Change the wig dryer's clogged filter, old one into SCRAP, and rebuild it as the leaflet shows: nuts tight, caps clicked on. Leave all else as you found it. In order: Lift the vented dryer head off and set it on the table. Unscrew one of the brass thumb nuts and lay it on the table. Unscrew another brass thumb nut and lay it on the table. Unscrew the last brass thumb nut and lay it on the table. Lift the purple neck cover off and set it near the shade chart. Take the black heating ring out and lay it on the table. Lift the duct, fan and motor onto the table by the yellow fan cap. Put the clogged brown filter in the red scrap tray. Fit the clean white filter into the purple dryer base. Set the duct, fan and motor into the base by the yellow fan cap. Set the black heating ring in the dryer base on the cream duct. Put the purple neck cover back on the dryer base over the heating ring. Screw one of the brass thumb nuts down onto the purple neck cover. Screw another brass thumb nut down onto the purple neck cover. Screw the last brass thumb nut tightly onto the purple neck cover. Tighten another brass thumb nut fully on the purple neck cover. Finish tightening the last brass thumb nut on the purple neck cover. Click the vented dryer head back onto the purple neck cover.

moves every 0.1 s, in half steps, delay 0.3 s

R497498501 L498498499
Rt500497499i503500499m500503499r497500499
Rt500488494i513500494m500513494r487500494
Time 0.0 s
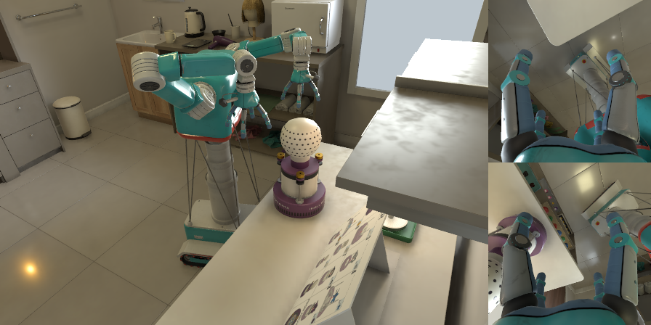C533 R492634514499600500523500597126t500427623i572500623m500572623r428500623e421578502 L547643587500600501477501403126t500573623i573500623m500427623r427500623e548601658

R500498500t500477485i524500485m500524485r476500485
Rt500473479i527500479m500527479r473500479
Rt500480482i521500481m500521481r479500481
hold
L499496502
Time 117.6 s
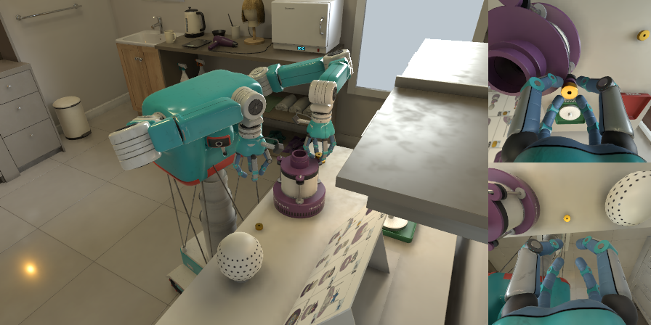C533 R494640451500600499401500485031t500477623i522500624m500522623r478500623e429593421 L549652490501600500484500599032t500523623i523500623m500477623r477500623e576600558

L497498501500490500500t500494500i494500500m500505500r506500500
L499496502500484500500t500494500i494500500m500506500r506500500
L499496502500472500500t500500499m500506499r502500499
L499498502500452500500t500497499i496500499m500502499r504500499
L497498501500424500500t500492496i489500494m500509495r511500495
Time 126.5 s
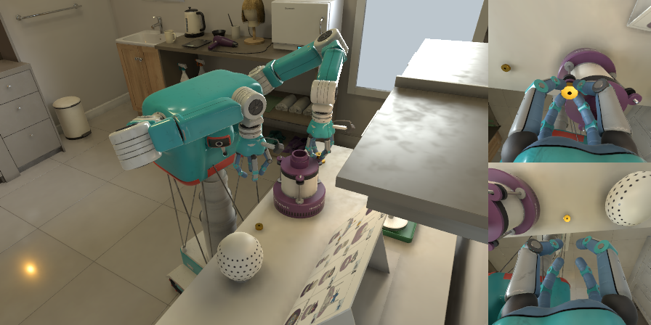C533 R494640451500600499401500485031t500477623i522500624m500522623r478500623e429593421 L549652490499600500556501417019t500516622i516500622m500484622r484500622e568582559

L496494500500388500500
L496494500500386500500e472468495
L496494499499386502500
L496494499499386502500
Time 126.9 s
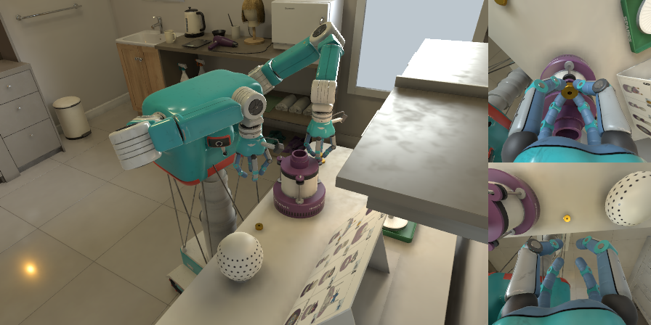C533 R495640451500600499401500485031t500477623i522500624m500522623r478500623e429593421 L549652490500600500599500488019t500516623i516500622m500484622r484500622e564576559

L496494499499394502500
L496494499500434500500
L496494499500476500500
hold
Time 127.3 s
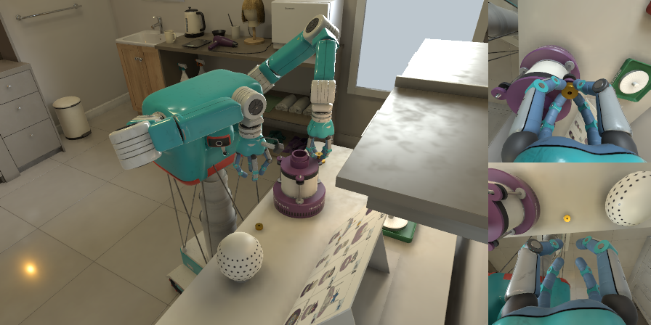C533 R494640451500600499401500485031t500477623i522500624m500522623r478500623e429593421 L549651490500600499576500565019t500516623i516500622m500484622r484500622e558570558

hold
L497496501500500500500
hold
hold
hold
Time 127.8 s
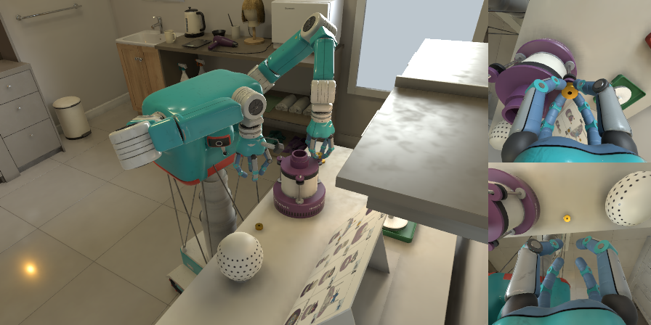C533 R494640451500600499401500485031t500477623i522500624m500522623r478500623e429593421 L549651490500600500568500573019t500516623i516500622m500484622r484500622e557570557

L497496501500508500500t500492496i489501495m500510495r511501495
L496494499500516500500t500499499i498500499m500502499r502500499
L496494499500532500500t500501500i501500500m500499500r499500500
L496496499498552499500t500502500i502500500m500498500r498500500
L497496501498582499500t500503500i503500500m500496500r497500500
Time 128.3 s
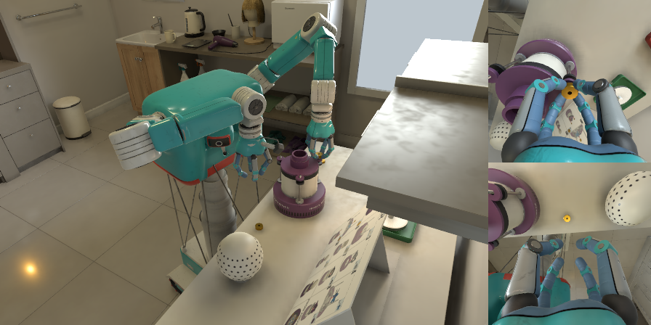C533 R494640451500600499401500485031t500477623i522500624m500522623r478500623e429593421 L549651490500600500571500571020t500516623i516500622m500484622r483500623e557570557

L499496502500608500500m500497500
L500498500500616500500i502500500
L500498500501618498500
L499498502499620497500i501500500m500499500r499500500
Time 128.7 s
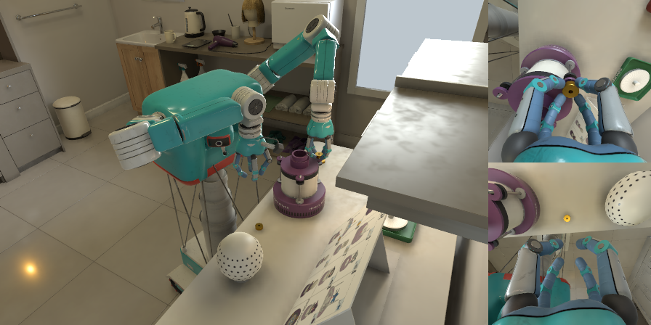C533 R494640451500600499401500485031t500477623i522500624m500522623r478500623e429593421 L549651490500600499595501530027t500521623i519500623m500481622r480500623e562574558

L499498504498622499500e518522503
L499498504500620500500
L499498502501618498500t500501500i501500500m500499500r499500500
L500498500499618497500r499500500
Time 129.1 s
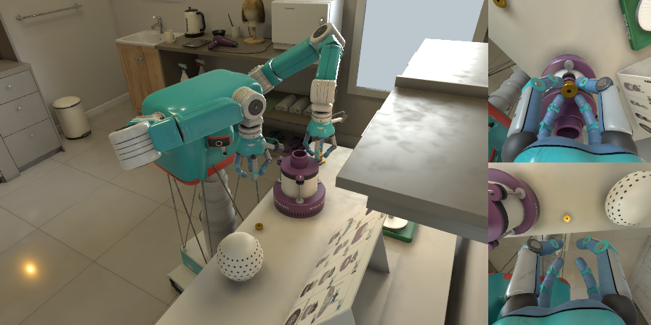C533 R494640451500600499401500485031t500477623i522500624m500522623r478500623e429593421 L549651490499600500583500445028t500521623i521500623m500480622r479500623e567580559

L499498502498620499500t500501500m500499501
L499498504501620498500t500501500i501500500m500499501r499500500
L499498502501610498500
L498496499500570500500e503510497
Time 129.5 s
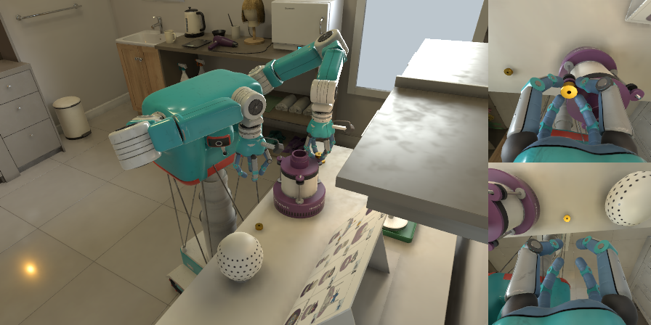C533 R494640451500600499401500485031t500477623i522500624m500522623r478500623e429593421 L549651490499600500509500400030t500522623i522500623m500479622r478500623e571586559

L497496501500526500500
hold
hold
L499498502500498500500t500496500i496500500m500505500r504500500
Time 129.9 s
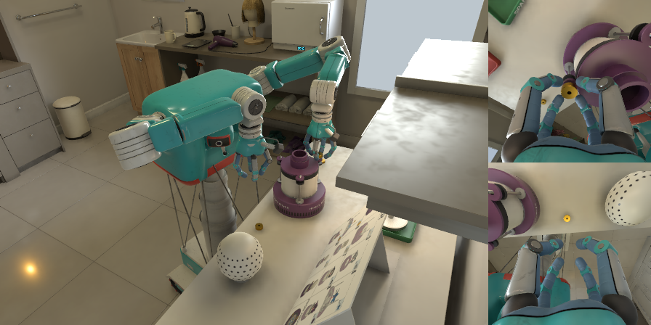C533 R494640451500600499401500485031t500477623i522500624m500522623r478500623e429593421 L549651490500600501447500415032t500522623i522500623m500478623r478500623e572589558

L501500503500496500500t500495500r505500500
L499500502500492500500i495500500m500506500r505500500
L499498502500484500500t500495500i495500500m500506500r505500500
L499496502500470500500t500501500i495500500m500501500r501500500
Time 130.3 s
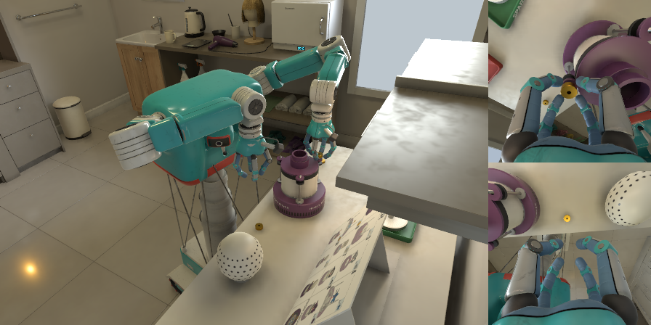C533 R494640451500600499401500485031t500477623i522500624m500522623r478500623e429593421 L549651490500600501447501415028t500521623i521500623m500480623r479500623e572589558

L499496502500452500500t500495498i493500497m500508496r507500497
L497498501500422500500t500490495i486500493m500515492r515500493
L497498501500396500500t500487494i484500491m500518491r518500491e488478502
L497496501499382502500t500491495i488500493m500514493r514500493
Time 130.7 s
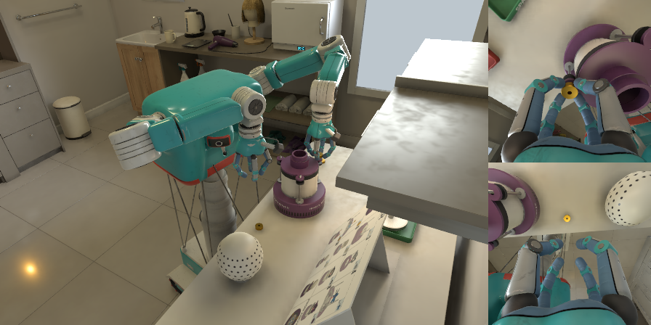C533 R494640451500600499401500485031t500477623i522500624m500522623r478500623e429593421 L549651490500600501463501407024t500519624i518500624m500482624r482500624e571588558

L497496501499380502500i488500493
L497496501500380500500t500491496m500514493e480470501
L497496501500380500500i487500494r514500493
L497496501500380500500t500490495i486500493m500515492
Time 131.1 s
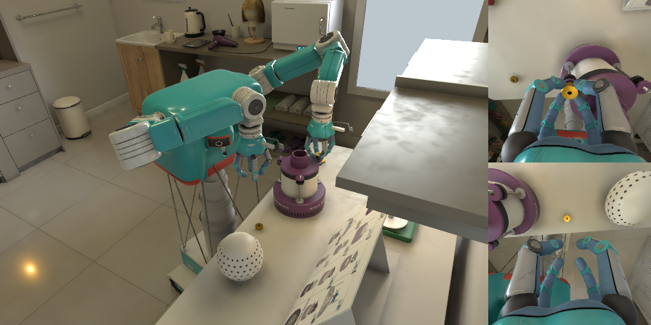C533 R494640451500600499401500485031t500477623i522500624m500522623r478500623e429593421 L549652490499600500538501408020t500517623i517500623m500484623r483500623e569584559

L497496501499380502500r514500492
L497496501499382502500m500516492r515500492
L497494501502380501500i485500493e470466495
L497494501502380501500t500489495
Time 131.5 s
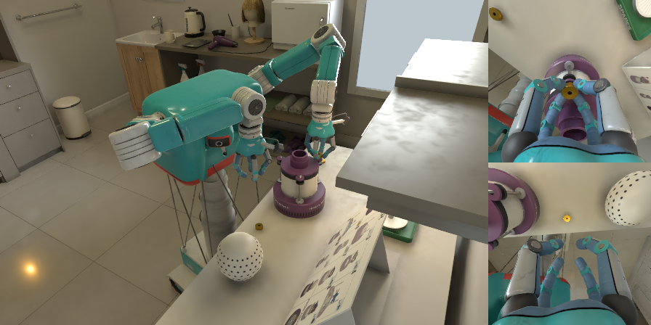C533 R494640451500600499401500485031t500477623i522500624m500522623r478500623e429593421 L549652490499600499596500472020t500517623i517500622m500484623r484500623e565577559

L497496501500386500500t500488494i484500492m500517491r517500491
L497496501500430500500m500518490
L497494501500476500500t500487494i483500491m500519490r518500490
hold
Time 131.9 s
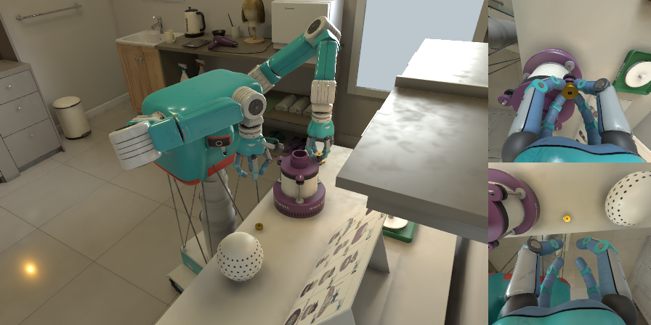C533 R494640451500600499401500485031t500477623i522500624m500522623r478500623e429593421 L549652490500600500582500558020t500517623i517500622m500484623r484500623e558571558

hold
L497496501500506500500t500490495i487500493m500514493r514500493
L497496501500514500500t500497498i495500498m500505498r505500498
L497496501500532500500t500501500i501500500m500499500r499500500
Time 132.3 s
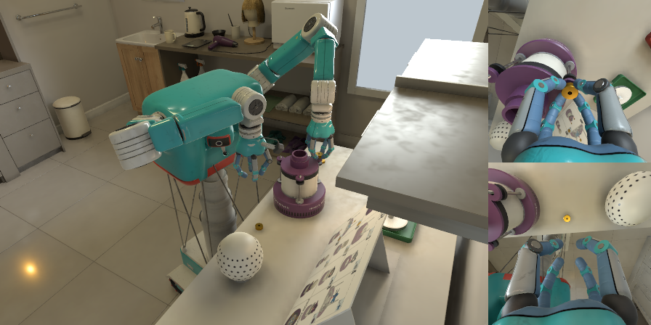C533 R494640451500600499401500485031t500477623i522500624m500522623r478500623e429593421 L549652490500600500568500573020t500517623i517500622m500484623r484500623e557570557

L497496501500552500500t500502500i502500500m500498500r498500500
L499496502498580499500t500503500i503500500m500497500r497500500
L499496502498606499500i503500500m500496500r497500500
L499498502501618498500t500502500m500497500
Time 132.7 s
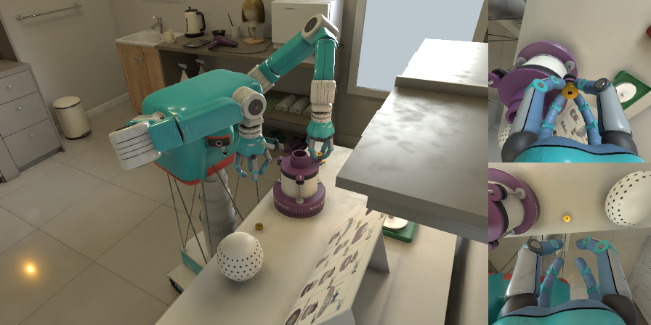C533 R494640451500600499401500485031t500477623i522500624m500522623r478500623e429593421 L549651490500600500580500560023t500519623i518500623m500483623r482500623e559572558

L500498500501620498500i502500500m500497500r498500500
L500498500500618500500e519526501
L501498503498620499500m500498500r499500500
L499498504499622497500t500501500i501500500r499500500
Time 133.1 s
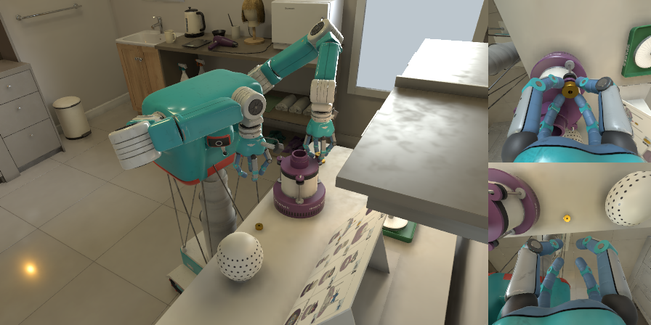C533 R494640451500600499401500485031t500477623i522500624m500522623r478500623e429593421 L549651490500600500599500486029t500522623i521500623m500480623r479500623e565578559

L499496502499620497500
L499496502501620498500
L499498502501620498500r499500500e512522496
L497498501500620500500
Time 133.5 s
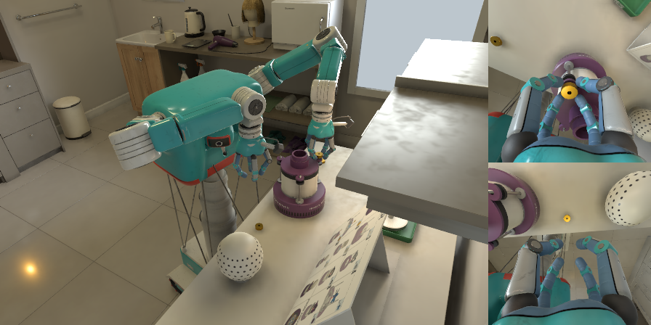C533 R494640451500600499401500485031t500477623i522500624m500522623r478500623e429593421 L549651490499600500551500414031t500522623i522500623m500478623r478500623e569584559

L497498501500612500500
L499498502500570500500
L499496502500526500500
hold
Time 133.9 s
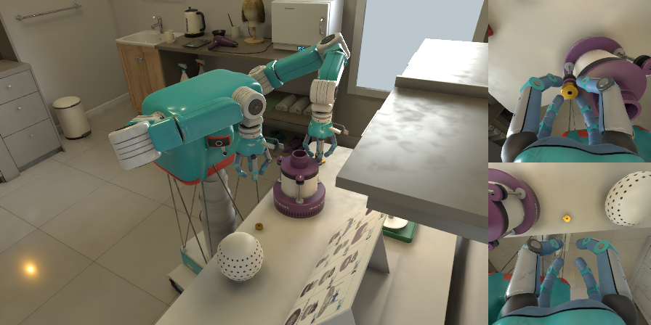C533 R494640451500600499401500485031t500477623i522500624m500522623r478500623e429593421 L549651490499600501466500406032t500523623i522500623m500477623r477500623e572589558

hold
L497498501500496500500t500496500i497500500m500504500r504500500
L498498499500494500500t500495500i496500500m500505500r505500500
L497498501500492500500t500495500m500505500r505500500
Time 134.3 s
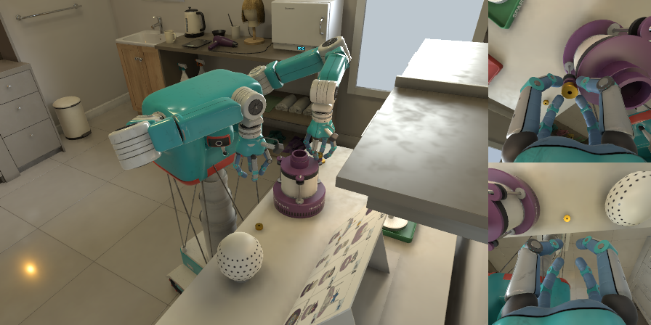C533 R494640451500600499401500485031t500477623i522500624m500522623r478500623e429593421 L549651490499600501446501416032t500523623i522500623m500477623r477500623e572590558

L497498501498486499500t500495500i496500500m500505500r505500500
L499498502500470500500t500497500i496500500m500503500r505500500
L499498502500452500500t500499500i499500500m500502499r501500500
L499498502500422500500t500495497i493500497m500509496r508500496e488478502
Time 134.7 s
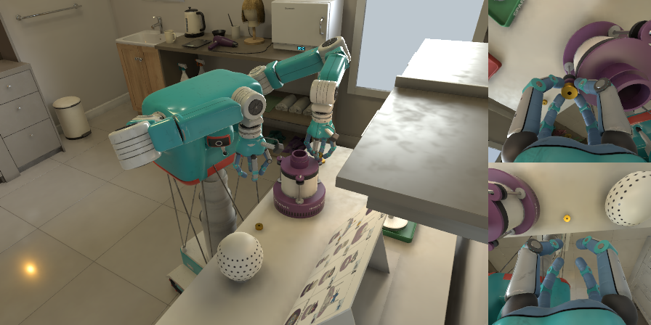C533 R494640451500600499401500485031t500477623i522500624m500522623r478500623e429593421 L549651490499600501451500413024t500518623i519500623m500481623r482500623e572589558

L499496502500396500500t500489495i486500493m500516492r515500492
L497496501500384500500t500486492i481500489m500520489r520500488
L497494501499380502500i482500490r519500489
L497494501499380502500t500487493r518500490
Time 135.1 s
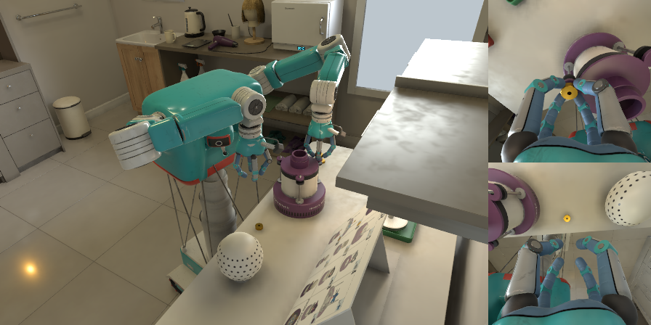C533 R494640451500600499401500485031t500477623i522500624m500522623r478500623e429593421 L549652490499600500495500400020t500517623i517500623m500483623r483500623e570586559

L497494501499378502500i483500491e479470498
L497494501500382500500
L497494501500382500500
L497494501499380502500
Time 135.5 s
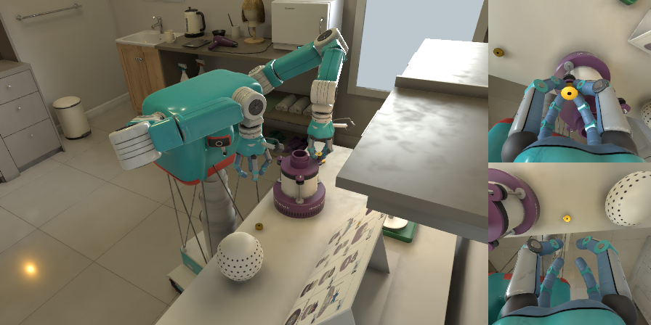C533 R494640451500600499401500485031t500477623i522500624m500522623r478500623e429593421 L549652490499600500575501434019t500516623i516500622m500484623r484500622e567580559

L496492500499380502500e471468497
L497494501501380503500e466466493
L496494500502390501500
L496490500500430500500
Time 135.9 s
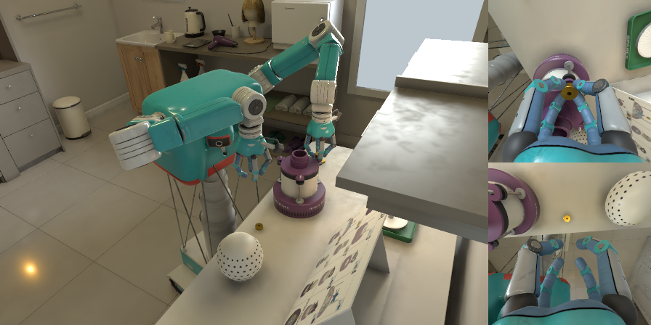C533 R494640451500600499401500485031t500477623i522500624m500522623r478500623e429593421 L549651490500600499599501517019t500516623i516500622m500484623r484500622e562574558

L497488501500474500500
L499494502500496500500
hold
hold
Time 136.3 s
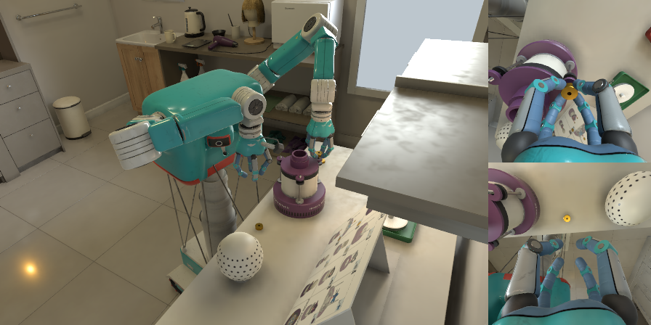C533 R494640451500600499401500485031t500477623i522500624m500522623r478500623e429593421 L549650490500600499569500573019t500516623i516500622m500484623r484500622e557570558

hold
L499472502
L499450504
L497442507500506500500
L499450513500514500500
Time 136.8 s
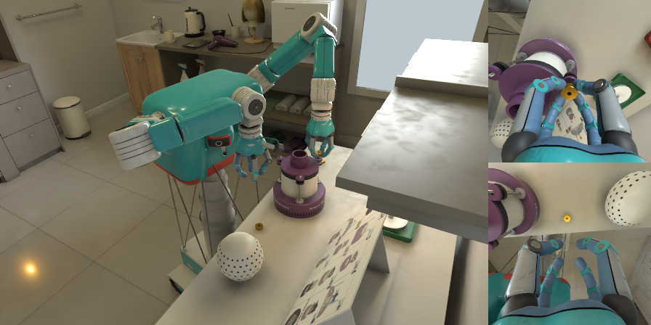C533 R494640451500600499401500485031t500477623i522500624m500522623r478500623e429593421 L549650490500600500568500573019t500516623i516500622m500484623r484500622e557569558

L500474522500528500500
L499504534500546500500
L498532549501566498500
L498550559501582498500
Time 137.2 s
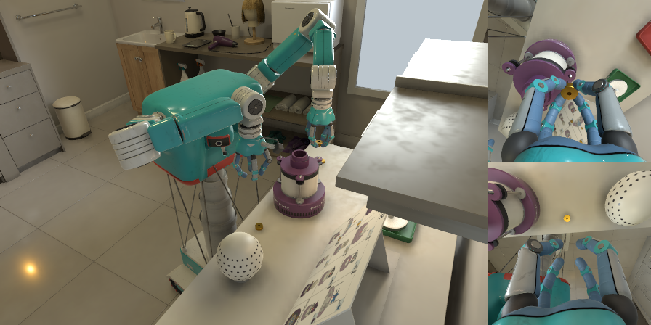C533 R494640451500600499401500485031t500477623i522500624m500522623r478500623e429593421 L549639492500600499574501567019t500516623i516500622m500484623r484500622e557567563

L499562568500594500500
L498568575500602500500
L499574577500604500500
L499580573498602499500e538542541
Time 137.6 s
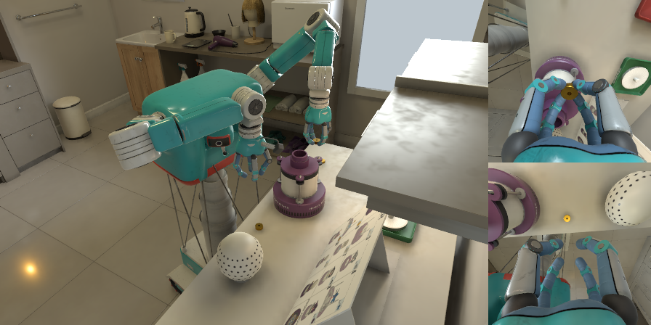C533 R494640451500600499401500485031t500477623i522500624m500522623r478500623e429593421 L549647503500600500598500521019t500516623i516500622m500484623r484500622e566572572

L498590564501590498500
L497596551501570498500
L499598536500548500500
L500590522500528500500
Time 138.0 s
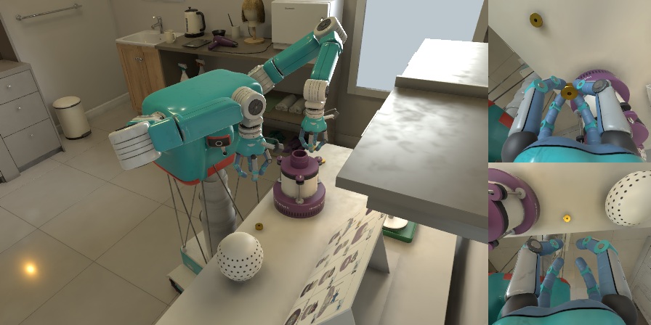C533 R494640451500600499401500485031t500477623i522500624m500522623r478500623e429593421 L548665519499600499585501447019t500516623i516500622m500484623r484500622e574581580

L498568510500514500500
L499544504
L499522502
Le498498493
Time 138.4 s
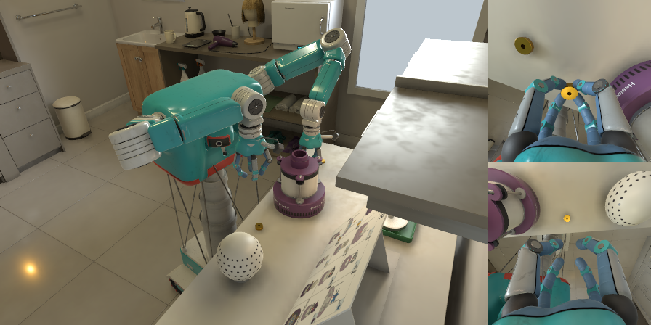C533 R494640451500600499401500485031t500477623i522500624m500522623r478500623e429593421 L548686525499600500564501423019t500516623i516500622m500484623r484500622e579591577

hold
hold
Li483501490m500518490r518501490
L500500500i483501490r518501490
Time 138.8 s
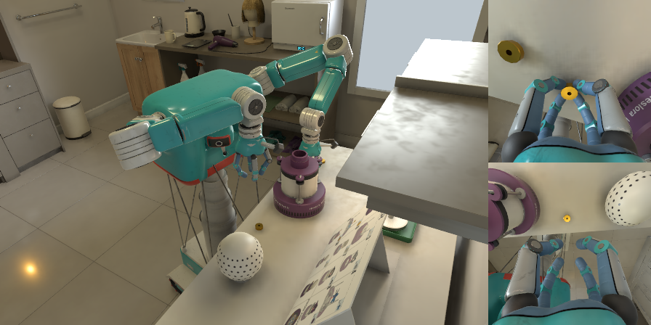C533 R494639451500600499401500485031t500477623i522500624m500522623r478500623e429593421 L548690525499600500563501422019t500516623i516500622m500484623r484500622e579592575

L500504500i483501490r518501490
L499506502i483501491r518501490
L497506501i483501491r518501490
L497506501i483501491r518501490
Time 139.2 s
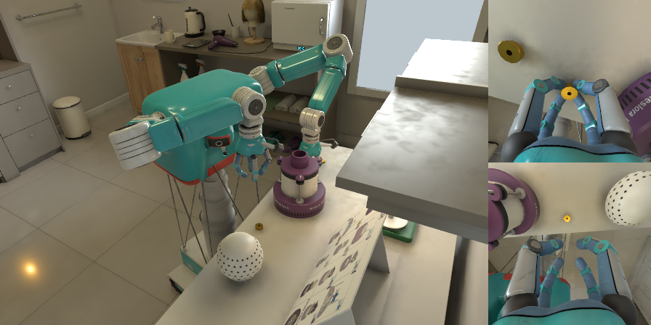C533 R494640451500600499401500485031t500477623i522500624m500522623r478500623e429593421 L548690525499600500563501422019t500516623i516500622m500484623r484500622e579593575

L499506502i483501491r518501490
L499496502i483501491m500518491r518501490
L499496502i483501491r518501490
Li483501491r518501490
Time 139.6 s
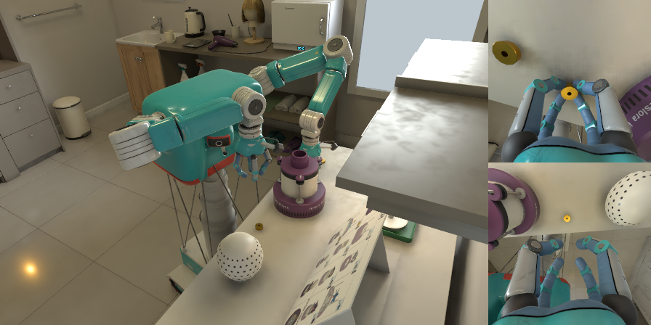C533 R494640451500600499401500485031t500477623i522500624m500522623r478500623e429593421 L548692525499600500563501422019t500516623i516500622m500484623r484500622e580594574

Li483501491r518501490
Li483501491r518501490
Li483502491r518502490
Lt500489494i486501493m500515492r515501492
Lt500495498i494501497m500507497r507501497
